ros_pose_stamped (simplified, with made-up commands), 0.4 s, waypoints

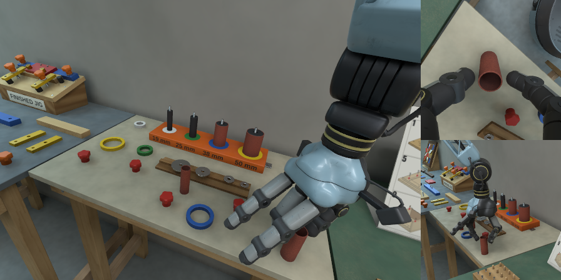R 316 -544 75, -2 3 -100, -40 92 4, 39, tips 0 -33 176, 30 125 157, 0 30 178, -30 125 157. Camera 49 -370 384, 87 2 -49, 9 -99 12
pose: {position: {x: 0.3164, y: -0.5444, z: 0.0753}, orientation: {x: 0.202, y: -0.979, z: -0.017, w: 0.007}}
gripper: {position: 0.0394}
thumb: {thumb_x: 0.0000, thumb_y: -0.0325, thumb_z: 0.1757}
index: {index_x: 0.0303, index_y: 0.1248, index_z: 0.1567}
middle: {middle_x: 0.0000, middle_y: 0.0302, middle_z: 0.1779}
ring: {ring_x: -0.0303, ring_y: 0.1250, ring_z: 0.1566}

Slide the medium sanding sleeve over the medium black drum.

pose: {position: {x: 0.3163, y: -0.5449, z: 0.0747}, orientation: {x: 0.202, y: -0.979, z: -0.017, w: 0.007}}
gripper: {position: 0.0303}
thumb: {thumb_x: 0.0000, thumb_y: -0.0276, thumb_z: 0.1757}
index: {index_x: 0.0303, index_y: 0.1248, index_z: 0.1568}
middle: {middle_x: 0.0000, middle_y: 0.0252, middle_z: 0.1779}
ring: {ring_x: -0.0303, ring_y: 0.1252, ring_z: 0.1562}
